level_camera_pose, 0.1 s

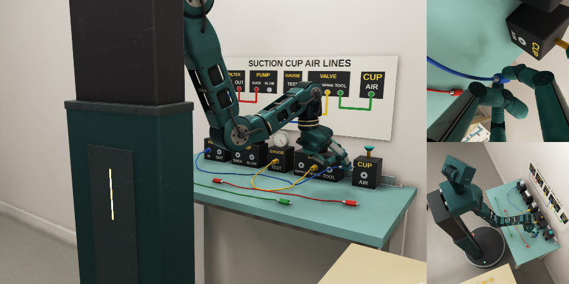R 376 298 1080, 70 71 -6, 70 -70 -12, 23, tips 0 29 106, 14 8 150, -12 7 149. Base. Camera 376, 0 20 98, 100 0 0
R594574520570571494570430488023t500500500i500500500m500500500 B500500500

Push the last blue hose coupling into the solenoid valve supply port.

R588573526573568510568426503008t500500501i484490490m516491490
